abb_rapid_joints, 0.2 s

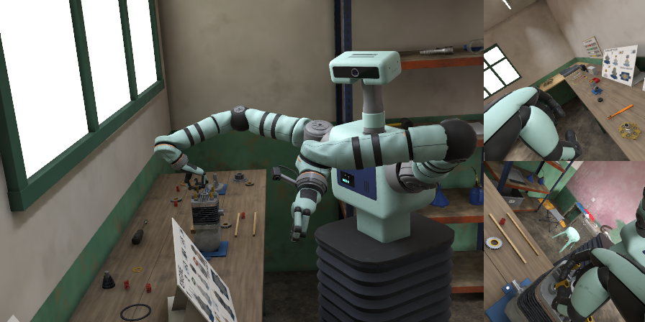R joints 86 81 -102 63 -113 142 -40, 387 -516 224, 0 0 -100, -94 35 0, 0, tips 13 30 90, 20 47 91, 5 37 55. L joints 123 83 -112 105 -150 95 -95, 550 403 413, 41 11 -91, -44 -85 -30, 13, tips 14 -21 91, 14 -57 91, 6 -36 62. Torso joints 330. Base. Camera 1076 1280 886, -42 -86 -28, -89 45 -7
T_ROB_R: MoveAbsJ [86.3,80.8,-101.8,63.1,-112.7,142.0,-40.1], vmax, fine, tool0;
T_ROB_R: g_MoveTo 0.0;
T_ROB_R: Set_thumb [13.1,29.6,89.6];
T_ROB_R: Set_index [19.7,47.4,91.4];
T_ROB_R: Set_middle [5.3,36.7,54.7];
T_ROB_L: MoveAbsJ [123.0,82.5,-112.3,104.6,-149.5,95.2,-95.0], vmax, fine, tool0;
T_ROB_L: g_MoveTo 12.6;
T_ROB_L: Set_thumb [14.2,-21.5,90.9];
T_ROB_L: Set_index [14.2,-57.2,91.5];
T_ROB_L: Set_middle [5.6,-36.1,62.1];
Set_torso [330.1];
Set_base [0.0,0.0,0.0];

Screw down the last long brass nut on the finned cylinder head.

T_ROB_R: MoveAbsJ [77.5,83.8,-90.3,59.3,-100.2,136.7,-14.4], vmax, fine, tool0;
T_ROB_R: g_MoveTo 0.4;
T_ROB_R: Set_thumb [17.0,37.2,85.8];
T_ROB_R: Set_index [17.2,38.4,86.4];
T_ROB_R: Set_middle [5.3,37.7,53.1];
T_ROB_L: MoveAbsJ [123.0,82.5,-112.3,104.5,-149.5,95.2,-95.0], vmax, fine, tool0;
T_ROB_L: g_MoveTo 12.9;
T_ROB_L: Set_thumb [14.1,-21.5,90.9];
T_ROB_L: Set_index [14.2,-57.6,91.6];
T_ROB_L: Set_middle [5.6,-36.4,61.8];
Set_base [0.0,-0.1,0.0];
